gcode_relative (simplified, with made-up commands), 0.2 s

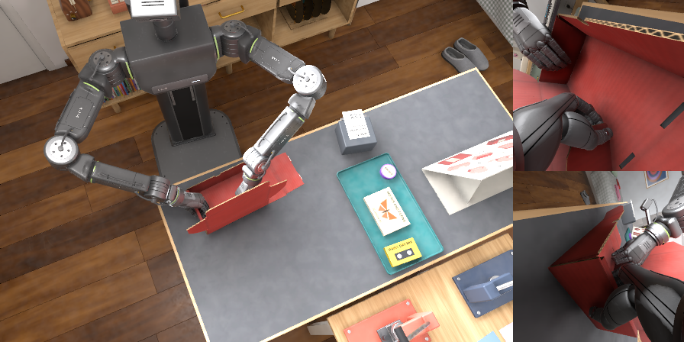R 538 -59 33, 47 1 -88, -9 100 -3, 8, tips 10 30 103, 17 51 104, 3 49 104, -10 49 101, -23 53 91. L 542 131 16, 33 32 -89, -22 94 26, 0, tips 21 -35 104, 17 -45 101, 4 -37 90, -11 -88 103, -24 -87 86. Base. Camera 961 -18 1440, -34 13 -93, 30 96 3

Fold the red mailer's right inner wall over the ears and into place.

T1 G91 G1 X-0.1 Y-0.6 Z-5.5 A3.0 B-2.2 C0.2 S0.0
T1 M100 (thumb) -0.2 -2.9 1.1
T1 M100 (middle) -0.5 1.4 -0.5
T1 M100 (ring) 0.0 1.3 0.4
T2 M100 (ring) 0.1 -1.2 -0.2
